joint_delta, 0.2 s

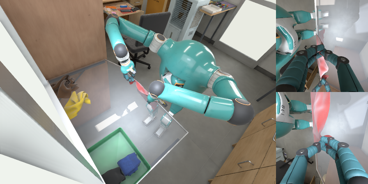R joints 121 84 -81 123 126 -86 68, 357 -187 940, -30 16 -94, 95 -5 -32, 0, tips 0 0 144, 12 4 146, -12 -1 144. L joints 136 54 -96 107 -42 73 64, 368 18 939, -41 -19 -89, 91 -12 -39, 0, tips 0 3 145, 12 -2 146, -12 -5 147. Torso joints 378. Base. Camera 814 228 1574, -50 -38 -78, -71 69 12

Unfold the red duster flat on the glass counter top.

R485482495461472495477501t500520487i500482491m500488493 L480479499450489508471500t500478486i500517490m500520489 B500500500
